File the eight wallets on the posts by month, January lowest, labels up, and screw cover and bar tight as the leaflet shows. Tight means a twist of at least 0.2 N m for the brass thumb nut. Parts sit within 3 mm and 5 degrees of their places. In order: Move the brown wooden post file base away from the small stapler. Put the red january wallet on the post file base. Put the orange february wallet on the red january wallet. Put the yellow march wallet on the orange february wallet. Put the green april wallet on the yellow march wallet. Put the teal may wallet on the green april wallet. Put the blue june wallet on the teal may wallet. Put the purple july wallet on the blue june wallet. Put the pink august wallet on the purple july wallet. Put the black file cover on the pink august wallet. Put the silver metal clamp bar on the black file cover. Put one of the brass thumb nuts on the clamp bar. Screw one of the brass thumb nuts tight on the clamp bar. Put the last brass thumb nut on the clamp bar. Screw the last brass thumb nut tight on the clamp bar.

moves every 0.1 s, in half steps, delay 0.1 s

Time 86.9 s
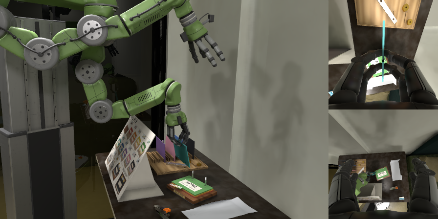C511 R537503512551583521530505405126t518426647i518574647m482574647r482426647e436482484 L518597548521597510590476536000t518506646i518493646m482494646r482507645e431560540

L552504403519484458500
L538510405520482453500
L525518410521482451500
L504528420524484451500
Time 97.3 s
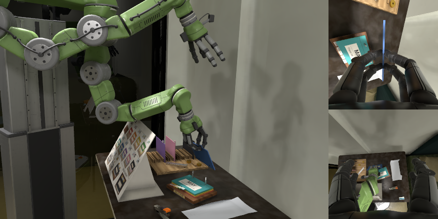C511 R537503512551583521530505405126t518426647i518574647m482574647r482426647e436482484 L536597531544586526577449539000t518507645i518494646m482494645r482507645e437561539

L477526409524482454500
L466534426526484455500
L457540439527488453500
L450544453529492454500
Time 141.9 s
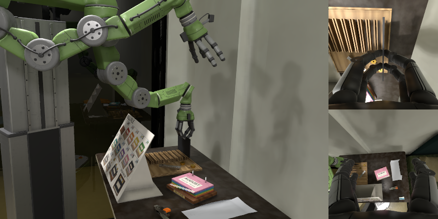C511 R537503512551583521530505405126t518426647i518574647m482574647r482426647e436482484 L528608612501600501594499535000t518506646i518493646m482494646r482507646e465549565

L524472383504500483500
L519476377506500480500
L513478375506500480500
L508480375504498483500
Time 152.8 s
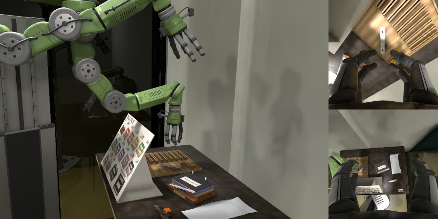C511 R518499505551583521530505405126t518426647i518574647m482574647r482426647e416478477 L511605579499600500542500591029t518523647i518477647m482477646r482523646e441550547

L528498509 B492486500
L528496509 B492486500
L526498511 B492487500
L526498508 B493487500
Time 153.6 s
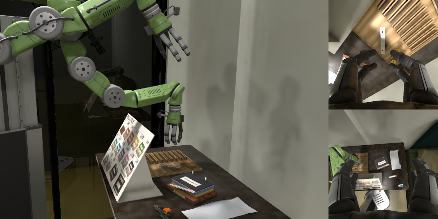C511 R505499501551583521530505405126t518426647i518574647m482574647r482426647e404478473 L511605579500600500542500591029t518523647i518477647m482477646r482523646e440544548

L515498506 B495492500
L513498506 B496492500
L509498504 B497494500
L506496502 B498495500
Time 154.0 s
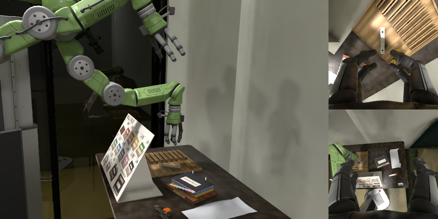C511 R501499500551583521530505405126t518426647i518574647m482574647r482426647e400478472 L511605579500600500542500591029t518523647i518477647m482477646r482523646e440542548

L504498501 B498497500
L502498501 B498498500
hold
hold
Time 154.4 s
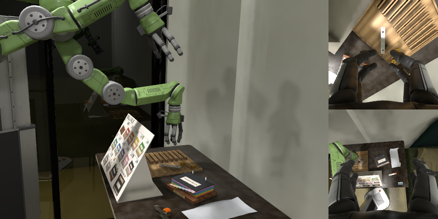C511 R499499499551583521530505405126t518426647i518574647m482574647r482426647e398478471 L510605579500600500542500591029t518523647i518477647m482477646r482523646e439541548

hold
hold
hold
L493508500
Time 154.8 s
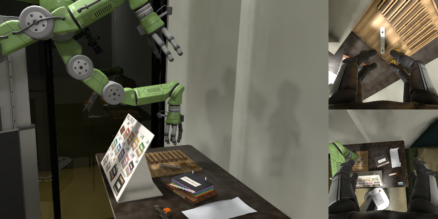C511 R499499500551583521530505405126t518426647i518574647m482574647r482426647e398478472 L510605579500600500542500591029t518523647i518477647m482477646r482523646e439541548

L489524502
L483546503
L479562505500498500500
L477572506
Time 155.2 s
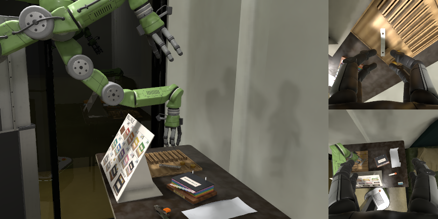C511 R499499500551583521530505405126t518426647i518574647m482574647r482426647e398478472 L509610579500600500542500591029t518523647i518477647m482477646r482523646e438542548

L478570504499498497500
L482552505
L486532503
L493512500
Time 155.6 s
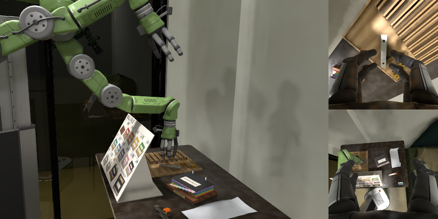C511 R499499500551583521530505405126t518426647i518574647m482574647r482426647e398478472 L505625581500600500540501591029t518523647i518477647m482477646r482523646e437544548

hold
hold
L497498501
hold
L497504501
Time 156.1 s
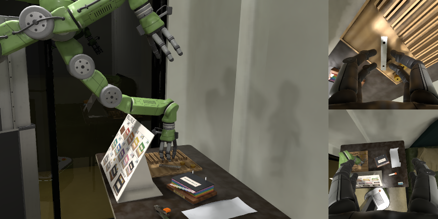C511 R499499500551583521530505405126t518426647i518574647m482574647r482426647e398478472 L504627581500600500541500591029t518523647i518477647m482477646r482523646e436545548

L497514501500498500500
L496524502
L498528503
L497530501
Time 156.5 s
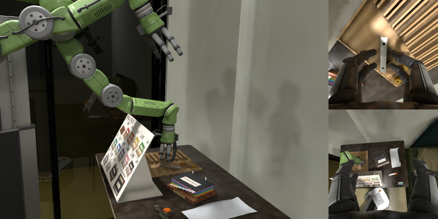C511 R499499500551583521530505405126t518426647i518574647m482574647r482426647e398478472 L504630581500600500540500592029t518523647i518477647m482477646r482523646e438544549

L497526501
L498520499
L496516499
L496508499
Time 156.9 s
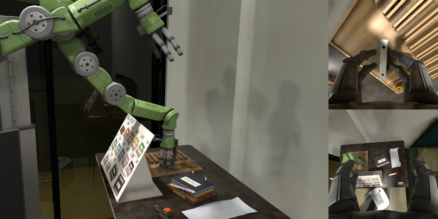C511 R499499500551583521530505405126t518426647i518574647m482574647r482426647e398478472 L504637581500600500540500592029t518523647i518477647m482477646r482523646e441542551

L496504499
hold
hold
hold
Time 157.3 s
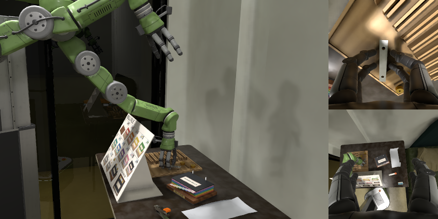C511 R499499500551583521530505405126t518426647i518574647m482574647r482426647e398478472 L504638581500600500540500592029t518523647i518477646m482477646r482522646e442541551

Lt500497500i500503500m500502500r500498500
Lt500495500i500505500m500504500r500496500
Lt500495500m500504500
Lt500495500i500505500m500504500r500495500
Lt500495500i500506500m500504500r500495500
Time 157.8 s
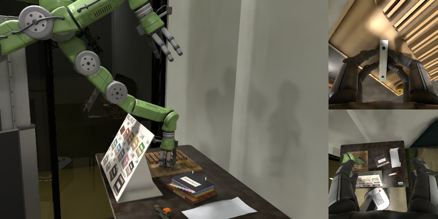C511 R499499500551583521530505405126t518426647i518574647m482574647r482426647e398478472 L504638581500600500540500592024t518518647i518478647m482480646r482520646e442541551

Lt500495500m500504500
Lt500495500m500504500r500495500
Lt500495500i500507499m500500501r500495500
Lt500501500m500499500r500499500
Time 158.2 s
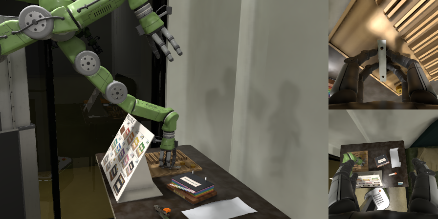C511 R499499500551583521530505405126t518426647i518574647m482574647r482426647e398478472 L504638581500600500540501592018t518513647i518479647m482483647r482515647e442541551

Lm500500499r500501499
Lt500494498i500508497m500509497r500493497
Lt500486494i500519492m500520492r500481492
Lt500479490i500529486m500529486r500472486
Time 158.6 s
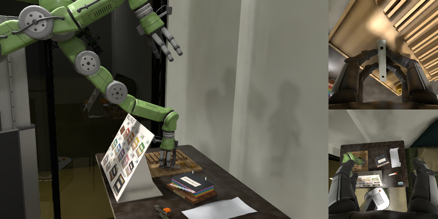C511 R499499500551583521530505405126t518426647i518574647m482574647r482426647e398478472 L504638581500600499539501592017t518512647i518480647m482483646r482515646e442541551

Lt500480490i500530486m500530485r500471485
hold
hold
L496494499
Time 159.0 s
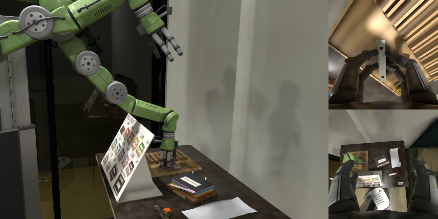C511 R499499500551583521530505405126t518426647i518574647m482574647r482426647e398478472 L504638581500600500540500592012t519510646i518482646m482484646r482512646e442541551

L496486499
L498472499
L501456496
L501438491
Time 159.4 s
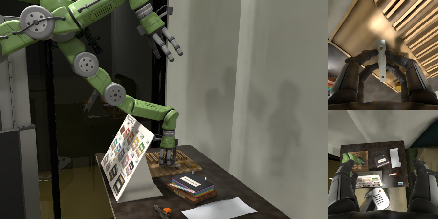C511 R499499500551583521530505405126t518426647i518574647m482574647r482426647e398478472 L505635581500600500540500592012t519510646i518482646m482484646r482512646e440542550

L506426485500502500500
L515422471500508500500
L524422458499512502500
L536432444499516502500
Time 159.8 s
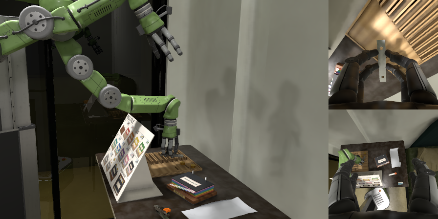C511 R499499500551583521530505405126t518426647i518574647m482574647r482426647e398478472 L507619576501600500543499590012t519510646i518482646m482484646r482512646e436545547

L544442433499520502500
L546456422499524502500
L547468418500522500500
L542482415500520500500
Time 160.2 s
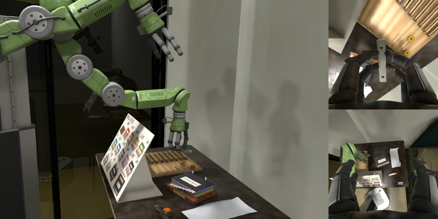C511 R499499500551583521530505405126t518426647i518574647m482574647r482426647e398478472 L517609562500600500556500583012t519510646i518482646m482484646r482512646e441542542

L539488418500518500500
L533492428498516499500
L527492439498512499500
L518494456498508499500
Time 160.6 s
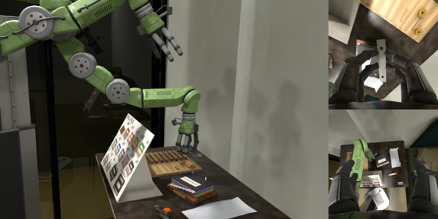C511 R499499500551583521530505405126t518426647i518574647m482574647r482426647e398478472 L526607545500600500566500575012t519510646i518482646m482484646r482512646e448537535

L509494472498506499500
L502496487
hold
hold
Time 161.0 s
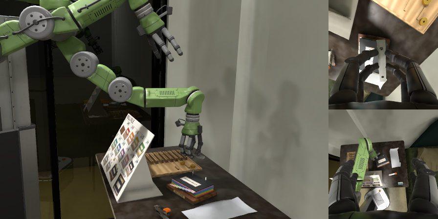C511 R499499500551583521530505405126t518426647i518574647m482574647r482426647e398478472 L528607540500600500569500572012t519510646i518482646m482484646r482512646e451535533

hold
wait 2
L496496502m500531484
hold
hold
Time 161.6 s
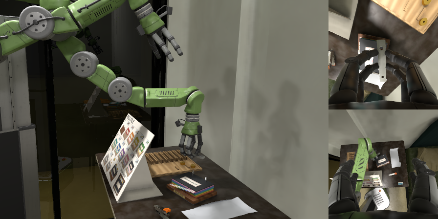C511 R499499500551583521530505405126t518426647i518574647m482574647r482426647e398478472 L528606540500600500569500572012t519510646i518482646m482484646r482512646e451535533

hold
L494496498
L492498497 B501501500
L489498498 B501503500
L488496497 B502505500
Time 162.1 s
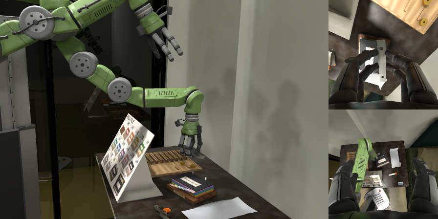C511 R499499500551583521530505405126t518426647i518574647m482574647r482426647e398478472 L528606540500600500569500572012t519510646i518482646m482484646r482512646e451536533

L483498496 B503506500
L482500495 B504508500
L480498494 B504509500
L477498491 B505511500
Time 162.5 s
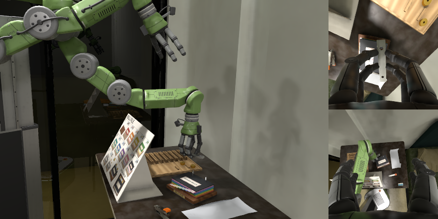C511 R502499501551583521530505405126t518426647i518574647m482574647r482426647e401478473 L528606540500600500569500573012t519510646i518482646m482484646r482512646e450538533

L472498491i500528487 B505512500
L471496490 B506513500
L469498488 B506513500
L469498488 B507514500
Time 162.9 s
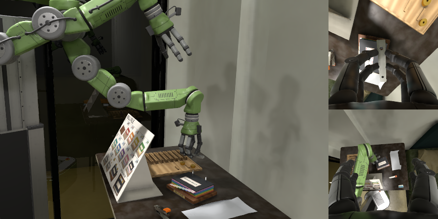C511 R508499503551583521530505405126t518426647i518574647m482574647r482426647e406478475 L528606540500600500569500573012t519510646i518482646m482484646r482512646e450542535

L467498487 B507514500
L467498487 B507514500
L466498486 B507515500
L466498489 B507515500
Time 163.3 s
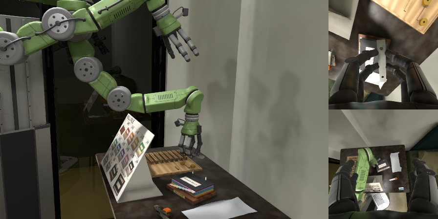C511 R514499505551583521530505405126t518426647i518574647m482574647r482426647e412478477 L528606540500600500569500572012t519510646i518482646m482484646r482512646e450545536

L466498489 B506515500
L466498489 B506515500
L469498488 B507514500
L471498490 B507513500
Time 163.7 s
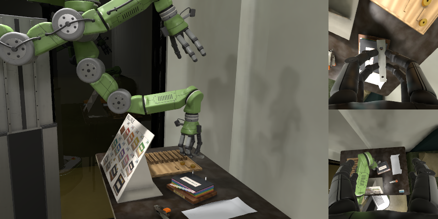C511 R521499508551583521530505405126t518426647i518574647m482574647r482426647e418478480 L527606540500600500569500573012t519510646i518482646m482484646r482512646e450548537

L474498489 B506512500
L474498489 B505512500
L474498492 B504510500
L479496495 B504509500
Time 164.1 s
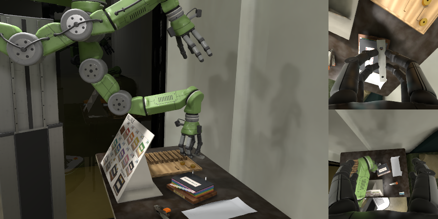C511 R526499510551583521530505405126t518426647i518574647m482574647r482426647e424478482 L528606540500600500569500573012t519510646i518482646m482484646r482512646e450550539

L482498495 B504507500
L485498494 B503506500
L487498494 B502505500
hold
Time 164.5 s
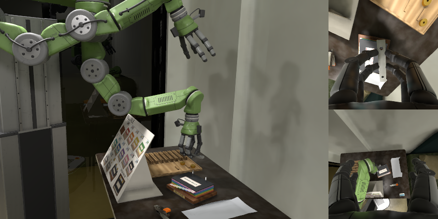C511 R529499512551583521530505405126t518426647i518574647m482574647r482426647e427478483 L528607540500600500569500573012t519510646i518482646m482484646r482512646e450551540

L496498499
hold
hold
hold
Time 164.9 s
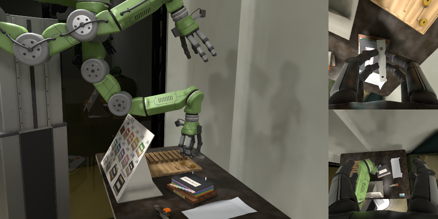C511 R529499512551583521530505405126t518426647i518574647m482574647r482426647e428478484 L528606540500600500569500573012t519510646i518482646m482484646r482512646e450551540

hold
hold
L502506489500504500500
L506514477502510501500i500528488r500472485
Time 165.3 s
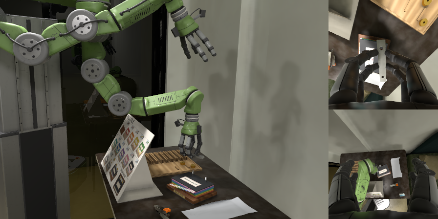C511 R529499512551583521530505405126t518426647i518574647m482574647r482426647e428478484 L528607540500600500569500572012t519510646i518482646m482484646r482512646e450551540

L511528459503520502500
L519540445505526503500
L519546445503526502500
L516544455502520501500
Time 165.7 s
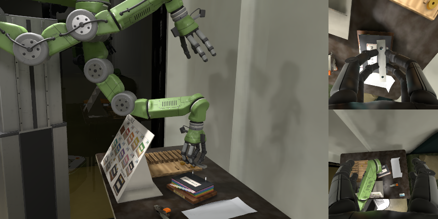C511 R529499512551583521530505405126t518426647i518574647m482574647r482426647e428478484 L531614531497600503579500561012t519510646i518482646m482484646r482512646e455551537

L506534473500512500500
L501522488500506500500
hold
L497500501
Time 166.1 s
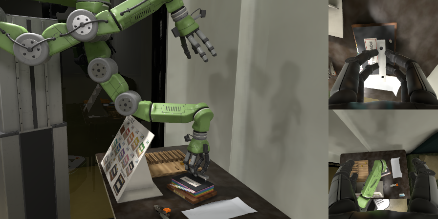C511 R530499512551583521530505405126t518426647i518574647m482574647r482426647e428478484 L533621526496600504584501554012t519510646i518482646m482484646r482512646e459550535

hold
hold
hold
hold
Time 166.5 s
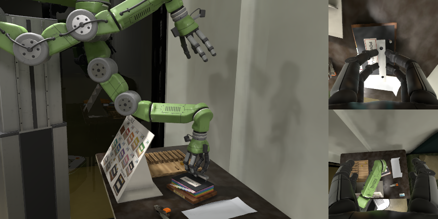C511 R529499512551583521530505405126t518426647i518574647m482574647r482426647e428478484 L533621526497600504584501554012t519510646i518482646m482484646r482512646e459550535

hold
L498498499
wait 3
L501496506
L504496512
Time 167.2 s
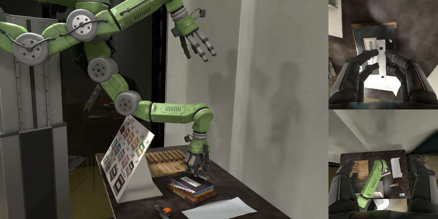C511 R529499512551583521530505405126t518426647i518574647m482574647r482426647e428478484 L533621526497600504584501554012t519510646i518482646m482484646r482512646e459550535

L505496521
L507498525502500501500
L507500522
L504502512
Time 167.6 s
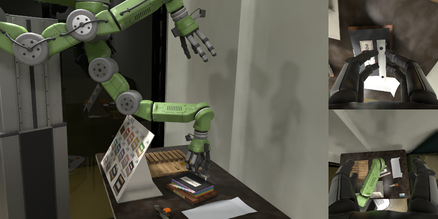C511 R529499512551583521530505405126t518426647i518574647m482574647r482426647e428478484 L535621529496600504584501554012t519510646i518482646m482484646r482512646e461549536

L501506506
L499510502
L497514501
L497516501t500485493i500521492m500524489r500478490
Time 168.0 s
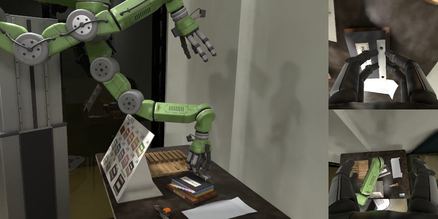C511 R529499512551583521530505405126t518426647i518574647m482574647r482426647e428478484 L536623531496600504584501554012t519510646i518482646m482484646r482512646e462549536

L497514501t500495498i500508498m500509497r500492497
L497510501t500501500i500499500m500499500r500501500
L496506499t500501500i500499500m500499500
Lt500501500i500498500m500499500r500501500
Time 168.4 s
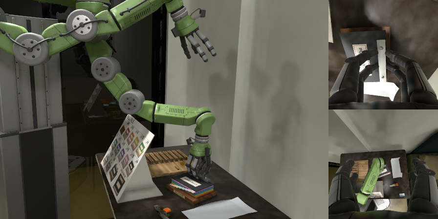C511 R529499512551583521530505405126t518426647i518574647m482574647r482426647e428478484 L536627531496600504584501554014t519511646i518481647m482483647r482514646e463549536

Lt500502500i500498500m500498500r500501500
Lt500507499i500495499m500494500r500505499
L497500501t500509500i500495500m500492501r500507500
Lt500507500i500498500m500491501
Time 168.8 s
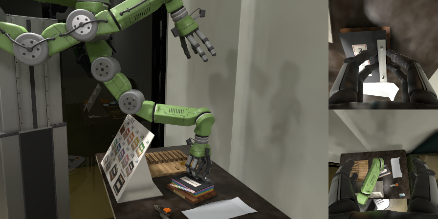C511 R529499512551583521530505405126t518426647i518574647m482574647r482426647e428478484 L536627531496600504584501554021t519515646i518478647m482482646r482516646e463549536

L497498501i500501500m500492501r500503500
L496492499i500503500m500492501r500501500
L496484502500496500500
L498470513499486497500m500501500
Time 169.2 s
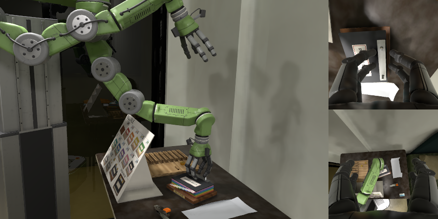C511 R529499512551583521530505405126t518426647i518574647m482574647r482426647e428478484 L536627531496600504584501554029t519521646i518477647m482474646r482521646e463549536

L498460530498470496500t500503500i500498500m500502500r500503500
L503460553496446495500m500503500
L503464573496426492500m500502500
L502476589498410496500
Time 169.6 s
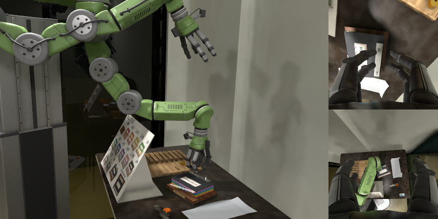C511 R529499512551583521530505405126t518426647i518574647m482574647r482426647e428478484 L536620537498600502569500572031t519524646i518477647m482474647r482523646e460549539

L504488597499400497500
L507494599501394498500
L504498600500394500500
L505500598500398500500
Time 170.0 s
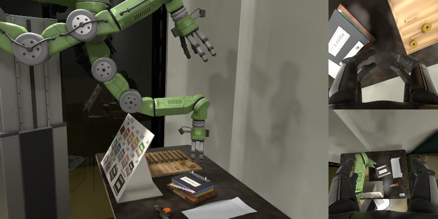C511 R529499512551583521530505405126t518426647i518574647m482574647r482426647e428478484 L538617558500600500504500600033t519524647i518476647m482475647r482524646e461549546

L503504594502406501500
L502514582502422501500
L501526566501442498500
L499536548501464498500
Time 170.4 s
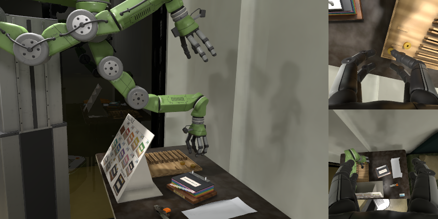C511 R529499512551583521530505405126t518426647i518574647m482574647r482426647e428478484 L539619578499600499439500580033t519524647i518476647m482475647r482524646e466546554

L500538532501482498500
L499530519501492498500
L498518511
hold
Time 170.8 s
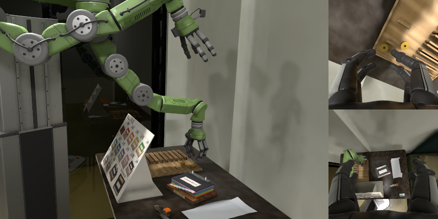C511 R529499512551583521530505405126t518426647i518574647m482574647r482426647e428478484 L540627586500600499426500567033t519524647i518476647m482475647r482524646e470543558

L496500499
hold
hold
L497508501500492500500t500498500i500502500m500502500r500498500
